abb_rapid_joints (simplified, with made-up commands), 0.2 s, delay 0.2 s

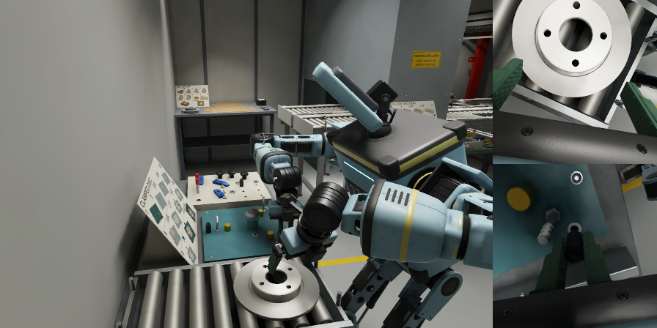R joints 114 21 -93 116 88 -87 18, 379 -35 44, 0 0 -100, -98 22 0, 19. L joints 149 64 -117 113 -59 66 -37, 461 251 169, 9 -45 -89, -98 -20 0, 110. Torso joints 427. Base. Camera 692 805 622, -20 -92 -34, -98 21 -1
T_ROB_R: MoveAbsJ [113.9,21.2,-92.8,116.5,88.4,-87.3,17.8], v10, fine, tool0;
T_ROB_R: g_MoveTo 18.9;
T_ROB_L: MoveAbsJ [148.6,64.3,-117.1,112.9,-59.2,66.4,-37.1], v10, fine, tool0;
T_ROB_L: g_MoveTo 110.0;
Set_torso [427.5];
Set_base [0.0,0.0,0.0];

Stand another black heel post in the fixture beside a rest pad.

T_ROB_R: MoveAbsJ [111.8,20.9,-94.8,116.4,84.9,-86.0,18.7], v80, fine, tool0;
T_ROB_R: g_MoveTo 7.9;
Set_base [-0.1,0.0,0.0];
